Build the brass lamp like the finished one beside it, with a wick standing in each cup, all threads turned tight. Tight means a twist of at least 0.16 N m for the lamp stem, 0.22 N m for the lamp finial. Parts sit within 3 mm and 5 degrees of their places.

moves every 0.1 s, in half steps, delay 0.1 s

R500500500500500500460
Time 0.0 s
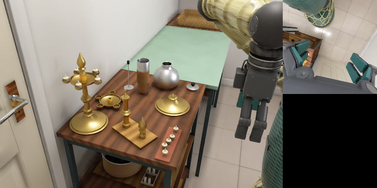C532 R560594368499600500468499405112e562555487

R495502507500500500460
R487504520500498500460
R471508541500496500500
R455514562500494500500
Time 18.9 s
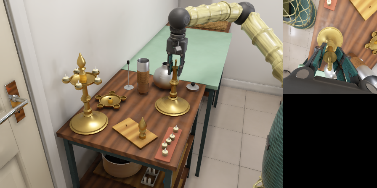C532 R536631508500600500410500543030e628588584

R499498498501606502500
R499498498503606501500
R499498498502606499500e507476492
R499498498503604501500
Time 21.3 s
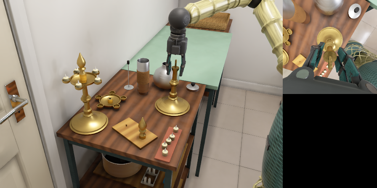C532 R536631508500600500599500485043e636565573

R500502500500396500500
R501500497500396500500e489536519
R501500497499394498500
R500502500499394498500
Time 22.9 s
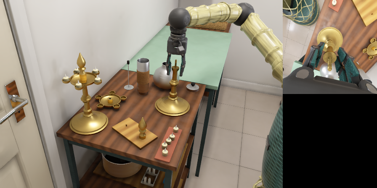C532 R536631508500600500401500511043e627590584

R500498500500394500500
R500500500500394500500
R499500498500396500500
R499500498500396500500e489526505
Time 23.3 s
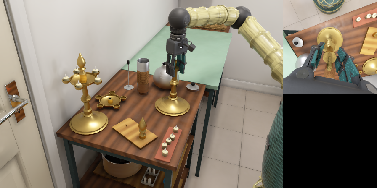C532 R536631508500600500422500437043e625595585

R502500499499394498500
R500500500499398498500
R499500498500430500500
R501500497500472500500
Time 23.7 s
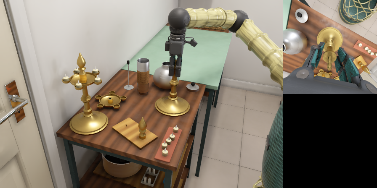C532 R536631508500600500486500401043e623599586

hold
hold
R499500498500524500477
R499498498500550500500
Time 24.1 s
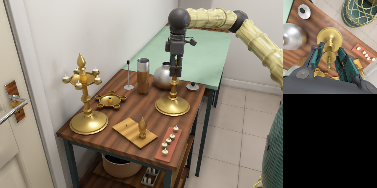C532 R536631508500600500490500401043e623600586

R500498500500576500500
R501498497501594502500e507484496
R501498497503604501500
R501498497502604499500
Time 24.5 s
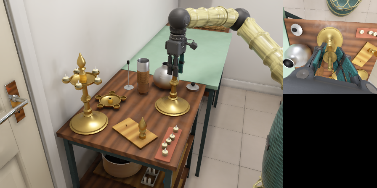C532 R536631508500600500435500424030e624597586

R501498497502604499500e506480495
R499498498502606499500
R499498498502606499500
R499498498502606499500
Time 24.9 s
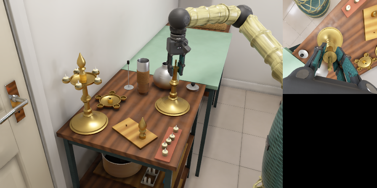C532 R536631508500600499400500493030e626593585

R499498498502606499500e505478493
R499498498502606499500
R499498498502606499500
R499498498502606499500e505476493
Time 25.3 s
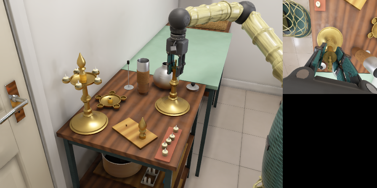C532 R536631508500600500425500567030e628587583

R499498498502606499500
R499498498502606499500
R499498498503606501500
R499498498503606501500e508476489
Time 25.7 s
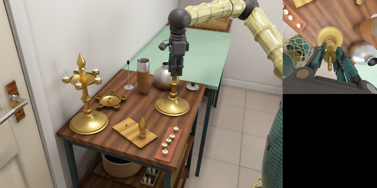C532 R536631508500600500496500600030e630582582

R499498498503606501500
R499498498503604501500
R499498498503604501500
R500498500502604499500e506470486
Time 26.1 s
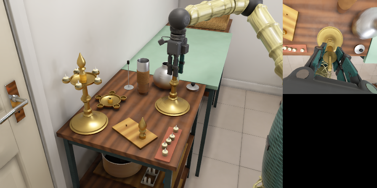C532 R536631508500600499568501573030e633576579

R500498500502604499500
R500498500502606499500
R500498500504606498500e506466479
R500498500504606498500
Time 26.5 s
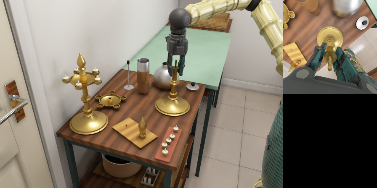C532 R536631508499600499600501503030e635569576

R500498500502600499500
R500498500502566499500
hold
R500498500500504500500
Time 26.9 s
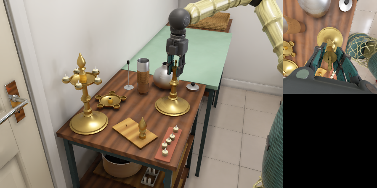C532 R536631508500600500585500447030e637562572

hold
hold
R500498500499476498512
R500498500499448498500e494522514
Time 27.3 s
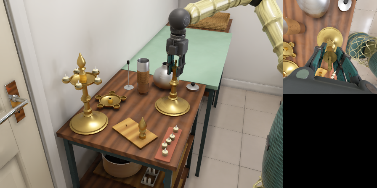C532 R536631508500600500585500448031e637562572

R500500500500422500500
R499500498500406500500
R501500497499398498500e487536520
R499500498497394499500
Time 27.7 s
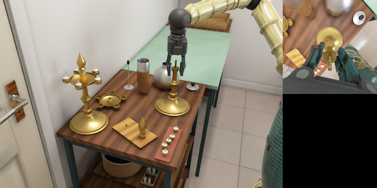C532 R536631508500600500600500507042e635567575

R500502500497394499500
R500500500500394500500
R501498497500396500500e489532514
R499500498500396500500
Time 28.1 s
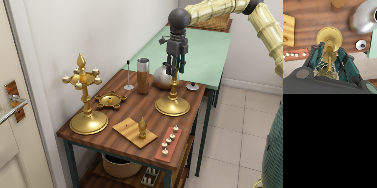C532 R536631508500600500565500576042e633574578

R500502500499396498500
R499500498499394498500
R499498498498394501500e490530512
R500500500498394501500
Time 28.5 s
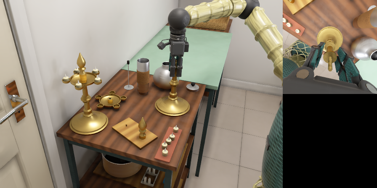C532 R536631508500600500491500600042e630580581

R500500500499394498500
R501500497499396498500e488526508
R500500496500396500500
R500500500498394501500
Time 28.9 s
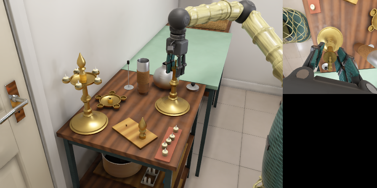C532 R536631508500600500423500564042e628586583

R500500500499396498500
R499500498500396500500e489524505
R499500498500394500500
R502500499499394498500
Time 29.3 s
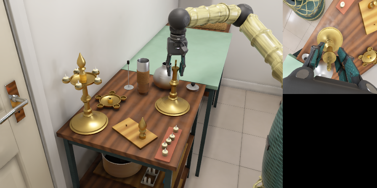C532 R536631508500600500401500490042e626591584

R500498500499394498500e489524505
R499500498500394500500
R499500498498396501500
R501500497497396499500
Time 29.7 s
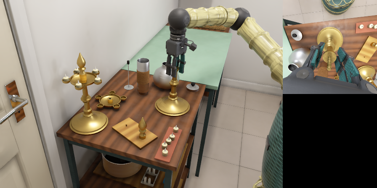C532 R536631508500600500438500422042e624596585

R499500498500398500500e488524503
R500500500500430500500
R500500500500472500500
hold
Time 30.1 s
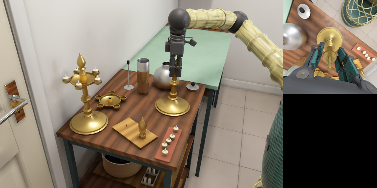C532 R536631508500600500494500400042e623601586

hold
R499500498500524500477
R500500500500550500500
R502498499502576499500
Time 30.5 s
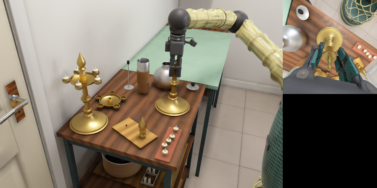C532 R536631508500600500482500402039e623600586

R501498497502594499500
R501498497502602499500e505482496
R501498497502606499500
R501498497502606499500
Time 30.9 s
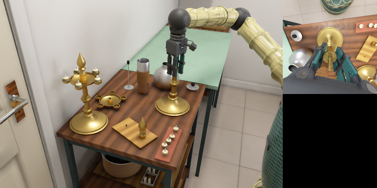C532 R536631508500600500423500437030e625596586

R501498497502606499500
R501498497502606499500e506480495
R499498498502604499500
R499498498502606499500
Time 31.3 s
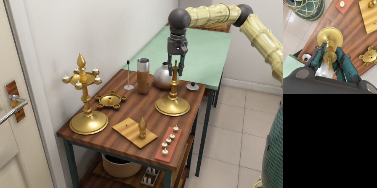C532 R536631508500600500401500511030e627592585

R499498498502606499500
R499498498501606502500e508480494
R499498498501606502500
R499498498503604501500
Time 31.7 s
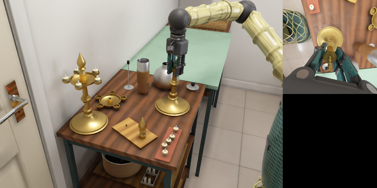C532 R536631508500600500439500579030e629587583

R499498498503604501500
R499498498502606499500e507476492
R499498498503606501500
R499498498503606501500
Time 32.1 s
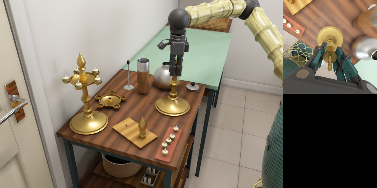C532 R536631508500600499512501599030e630581581

R499498498503608501500
R500498500502606499500e507474488
R500498500502606499500
R500498500502604499500
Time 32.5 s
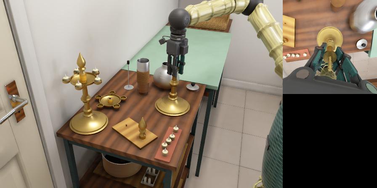C532 R536631508500600499580501560030e633575579

R500498500502606499500e509466482
R500498500502606499500
R500498500502604499500
R500498500502602499500e507466479
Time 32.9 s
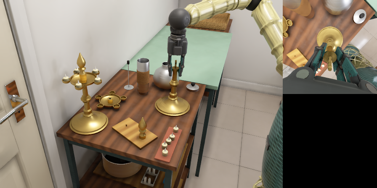C532 R536631508499600499599500485030e635568576

R500498500502570499500
R500498500502528499500
hold
hold
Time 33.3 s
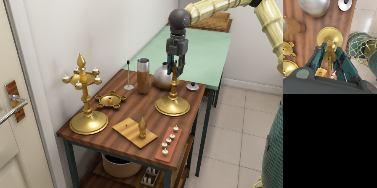C532 R536631508500600500584500446030e637563572

R500498500500476500513
R500498500500448500500
R500500500500424500500
R499500498500406500500e487534520
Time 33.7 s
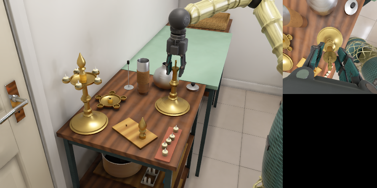C532 R536631508500600500595500470043e636565573

R501500497499396498500
R500502500499394498500
R500500500500394500500e490534516
R499500498500394500500
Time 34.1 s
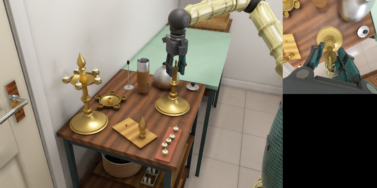C532 R536631508500600500589500545043e634572577

R499500498500396500500
R499500498500396500500e488530512
R502500499499396498500
R500500500499394498500
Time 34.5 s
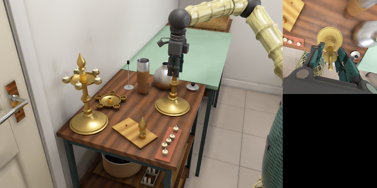C532 R536631508500600500531500595043e631578580

R499500498498394501500
R501500497498394501500e489530510
R502500499499394498500
R500500500499394498500
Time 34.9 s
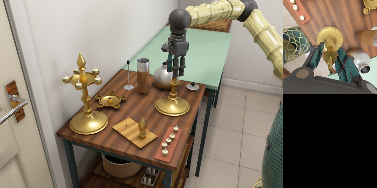C532 R536631508500600500453500588043e629584582

R499500498500396500500
R499500498500396500500e488528508
R499500498500394500500
R500500500499396498500
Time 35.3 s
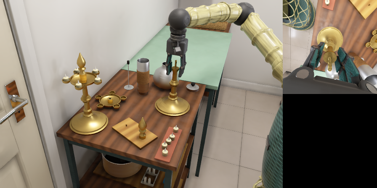C532 R536631508500600500404500529043e627589584

R502498499499396498500
R499500498499394498500
R499500498498394501500e489526505
R499500498498394501500
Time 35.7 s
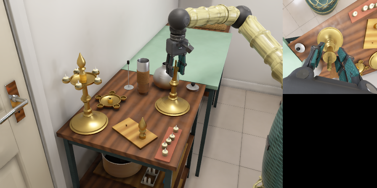C532 R536631508500600500412500452043e625594585

R500500500500394500500
R499500498500396500500
R501500497499398498500e488524503
R500500500500416500500
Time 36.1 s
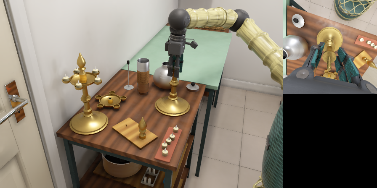C532 R536631508500600500472500404043e624598586

R500500500500440500500
R501498497500468500500
hold
hold
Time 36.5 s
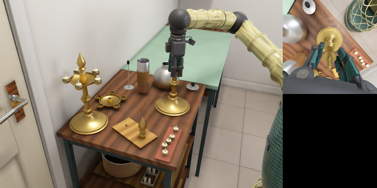C532 R536631508500600500510500401043e622601586

hold
R500500500500524500477
R500500500500550500500
R500498500500576500500
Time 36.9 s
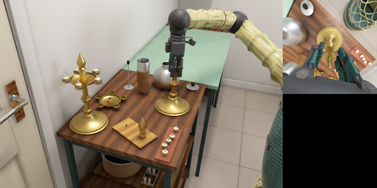C532 R536631508500600500498500400039e622601586

R499498498502596499500e505484497
R499498498502604499500
R499498498502606499500
R499498498503606501500e506478495
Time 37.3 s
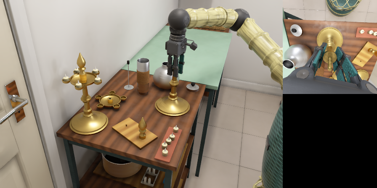C532 R536631508500600499433500425030e624598586

R499498498503606501500
R499498498502606499500
R499498498502604499500
R499498498502606499500e506480495
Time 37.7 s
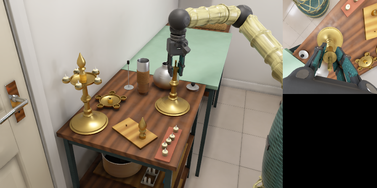C532 R536632508500600500400500495030e626593585

R499498498502606499500
R499498498500606500500
R499498498500606500500
R499498498502604499500e509480496
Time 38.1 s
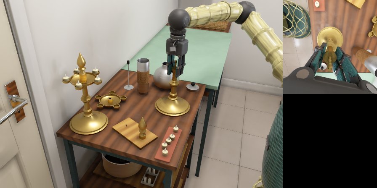C532 R536632508500600500427500568030e628588583

R499498498503606501500
R499498498503606501500
R499498498503606501500
R499498498503604501500e506476490
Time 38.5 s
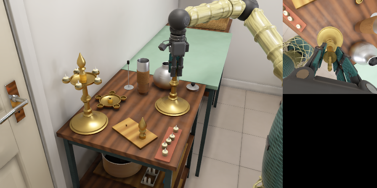C532 R536632508500600500498500600030e630582582

R499498498502604499500
R500498500502600499500
R500498500502584499500
R500498500502566499500
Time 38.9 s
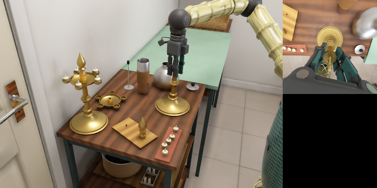C532 R536632508500600499567501575030e632577580

R500498500502556499500e501486493
R500498500502552499500
R500500500500488500500
hold
